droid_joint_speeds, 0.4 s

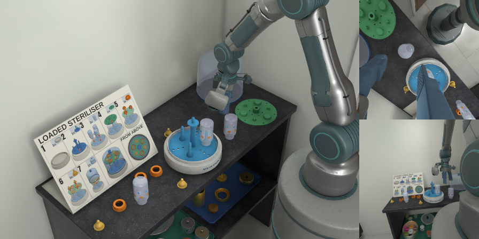R joints 12 23 122 0 34 -36, 465 -94 995, 0 0 -100, -40 91 0, 70. Torso joints 246. Base. Camera -221 1066 2101, 46 -60 -65, -80 -60 -1

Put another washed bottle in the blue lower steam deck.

[0.15, 0.21, 0.03, 0.01, -0.25, -0.03, 0.23, 0.000, 0.000, 0.000, 0.000]
